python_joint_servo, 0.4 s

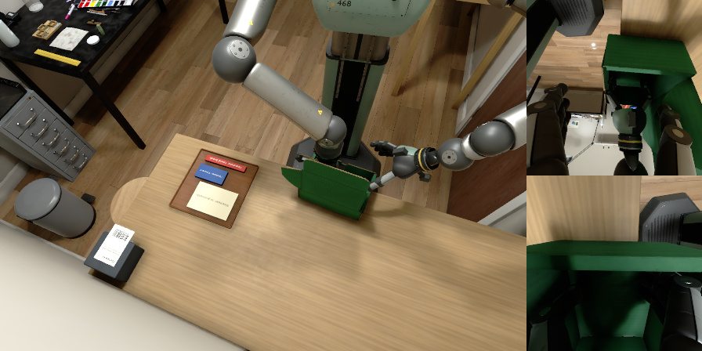R joints 84 8 -121 93 -59 -7 -1, 437 -15 840, -1 0 -100, -100 6 1, 78, tips 0 -49 145, 23 46 146, 0 46 146, -23 45 146. L joints 77 61 -105 115 -39 16 -47, 409 120 954, -10 -68 -73, 99 -15 0, 126, tips 0 75 145, 23 -74 147, 0 -74 147, -23 -74 147. Torso joints 834. Base. Camera 915 12 1774, -43 -22 -88, -29 95 -9
right.servo_j([1.473, 0.134, -2.109, 1.632, -1.026, -0.122, -0.024])
right.gripper.move(0.078)
right.move_thumb(0.000, -0.049, 0.145)
right.move_index(0.023, 0.046, 0.146)
right.move_middle(0.000, 0.046, 0.146)
right.move_ring(-0.023, 0.045, 0.146)
left.servo_j([1.342, 1.056, -1.825, 2.002, -0.686, 0.272, -0.821])
left.gripper.move(0.126)
left.move_thumb(0.000, 0.075, 0.145)
left.move_index(0.023, -0.074, 0.147)
left.move_middle(0.000, -0.074, 0.147)
left.move_ring(-0.023, -0.074, 0.147)
torso.move(0.834)
base.move(0.000, 0.000, 0.000)

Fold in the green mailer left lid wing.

right.servo_j([1.460, 0.127, -2.122, 1.624, -1.022, -0.138, -0.023])
right.gripper.move(0.077)
right.move_index(0.023, 0.047, 0.147)
right.move_middle(0.000, 0.046, 0.147)
right.move_ring(-0.023, 0.046, 0.147)
left.servo_j([1.338, 0.949, -1.799, 1.934, -0.687, 0.267, -0.778])
left.move_thumb(0.000, 0.072, 0.146)
left.move_index(0.023, -0.075, 0.147)
